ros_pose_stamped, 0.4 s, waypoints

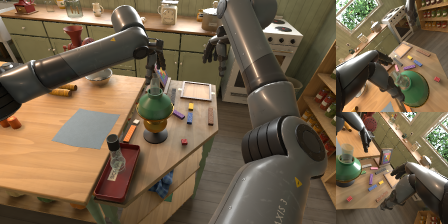R 761 -272 365, 1 0 -100, 88 48 1, 85, tips 17 -4 124, 28 97 125, 6 98 124, -17 98 121. L 724 -65 324, 1 -4 -100, -98 20 -2, 96, tips 17 11 122, 29 -104 124, 6 -105 125, -18 -105 121. Camera 136 -209 663, 75 11 -65, 18 -98 4
right_pose: {position: {x: 0.7608, y: -0.2718, z: 0.3650}, orientation: {x: 0.510, y: 0.860, z: 0.002, w: 0.004}}
right_gripper: {position: 0.0855}
right_thumb: {thumb_x: 0.0172, thumb_y: -0.0043, thumb_z: 0.1238}
right_index: {index_x: 0.0282, index_y: 0.0975, index_z: 0.1252}
right_middle: {middle_x: 0.0056, middle_y: 0.0978, middle_z: 0.1243}
right_ring: {ring_x: -0.0171, ring_y: 0.0975, ring_z: 0.1212}
left_pose: {position: {x: 0.7244, y: -0.0646, z: 0.3242}, orientation: {x: 0.634, y: -0.773, z: 0.021, w: 0.009}}
left_gripper: {position: 0.0960}
left_thumb: {thumb_x: 0.0174, thumb_y: 0.0113, thumb_z: 0.1224}
left_index: {index_x: 0.0289, index_y: -0.1043, index_z: 0.1241}
left_middle: {middle_x: 0.0056, middle_y: -0.1053, middle_z: 0.1246}
left_ring: {ring_x: -0.0178, ring_y: -0.1048, ring_z: 0.1210}

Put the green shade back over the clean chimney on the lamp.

right_pose: {position: {x: 0.7607, y: -0.2723, z: 0.3650}, orientation: {x: 0.510, y: 0.860, z: 0.002, w: 0.004}}
right_gripper: {position: 0.0852}
right_thumb: {thumb_x: 0.0173, thumb_y: -0.0042, thumb_z: 0.1238}
right_index: {index_x: 0.0281, index_y: 0.0974, index_z: 0.1253}
right_middle: {middle_x: 0.0056, middle_y: 0.0979, middle_z: 0.1243}
right_ring: {ring_x: -0.0172, ring_y: 0.0974, ring_z: 0.1206}
left_pose: {position: {x: 0.7201, y: -0.0183, z: 0.3657}, orientation: {x: 0.634, y: -0.773, z: 0.020, w: 0.009}}
left_thumb: {thumb_x: 0.0172, thumb_y: 0.0122, thumb_z: 0.1219}
left_index: {index_x: 0.0285, index_y: -0.1045, index_z: 0.1240}
left_ring: {ring_x: -0.0181, ring_y: -0.1048, ring_z: 0.1210}
